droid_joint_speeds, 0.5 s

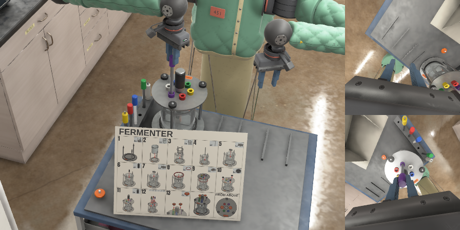R joints 108 43 -85 117 -71 99 108, 637 -119 360, 0 0 -100, -53 -85 0, 20. L joints 101 56 -83 127 104 -99 -80, 588 213 289, 0 0 -100, 46 -89 0, 40. Torso joints 713. Base. Camera 1897 184 1304, -71 -17 -68, -25 97 2

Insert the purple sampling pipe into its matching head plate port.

[-0.12, 0.03, -0.10, 0.09, -0.16, -0.14, 0.02, 1.00, 0.00, 0.00, 0.00, 0.00, 0.00, 0.00, 0.00, 0.64, 0.001, 0.000, 0.000, 0.000]
